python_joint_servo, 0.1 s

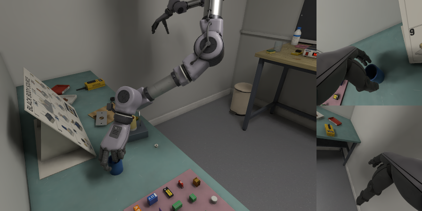R joints -30 67 126 29 -49 45, 402 -424 293, 0 0 -100, 100 0 0, 96, tips 15 -12 123, 26 105 124, 5 106 125, -16 106 122, -40 102 103. L joints -10 35 65 -3 -50 89, 302 658 58, 0 -1 -100, -19 -98 1, 64, tips 15 -7 124, 24 -86 125, 5 -86 125, -11 -40 66, -27 -37 59. Torso joints 781. Base. Camera 14 1092 564, 23 -83 -51, -97 -26 -2
right.servo_j([-0.517, 1.162, 2.199, 0.499, -0.863, 0.788])
right.gripper.move(0.096)
right.move_thumb(0.015, -0.012, 0.123)
right.move_index(0.026, 0.105, 0.124)
right.move_middle(0.005, 0.106, 0.125)
right.move_ring(-0.016, 0.106, 0.122)
right.move_little(-0.040, 0.102, 0.103)
left.servo_j([-0.183, 0.610, 1.139, -0.052, -0.875, 1.552])
left.gripper.move(0.064)
left.move_thumb(0.015, -0.007, 0.124)
left.move_index(0.024, -0.086, 0.125)
left.move_middle(0.005, -0.086, 0.125)
left.move_ring(-0.011, -0.040, 0.066)
left.move_little(-0.027, -0.037, 0.059)
torso.move(0.781)
base.move(0.000, 0.000, 0.000)

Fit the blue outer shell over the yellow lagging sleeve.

right.servo_j([-0.517, 1.161, 2.199, 0.500, -0.863, 0.787])
left.servo_j([-0.158, 0.591, 1.087, -0.078, -0.842, 1.552])
